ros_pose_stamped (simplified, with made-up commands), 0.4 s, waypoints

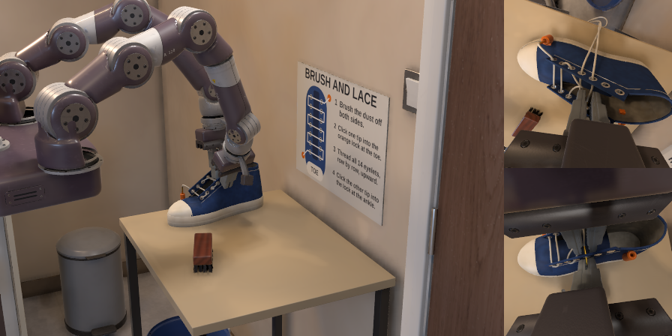R 504 -54 107, 11 57 -81, 99 -2 12, 2. L 505 -13 116, -1 -14 -99, 100 -2 0, 10. Base. Camera -353 -1557 782, 50 80 -35, 85 -53 -1
right_pose: {position: {x: 0.5039, y: -0.0539, z: 0.1073}, orientation: {x: -0.668, y: -0.678, z: -0.255, w: 0.171}}
right_gripper: {position: 0.0017}
left_pose: {position: {x: 0.5051, y: -0.0130, z: 0.1164}, orientation: {x: 0.714, y: 0.697, z: -0.050, w: 0.048}}
left_gripper: {position: 0.0100}
base: {forward: 0.0000, left: 0.0000, turn_left: 0.000}

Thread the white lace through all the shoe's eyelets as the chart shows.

right_pose: {position: {x: 0.5043, y: -0.0653, z: 0.1065}, orientation: {x: -0.668, y: -0.678, z: -0.256, w: 0.168}}
right_gripper: {position: 0.0002}
left_pose: {position: {x: 0.5046, y: -0.0116, z: 0.1339}, orientation: {x: 0.714, y: 0.697, z: -0.049, w: 0.046}}
base: {forward: 0.0005, left: 0.0006, turn_left: 0.000}
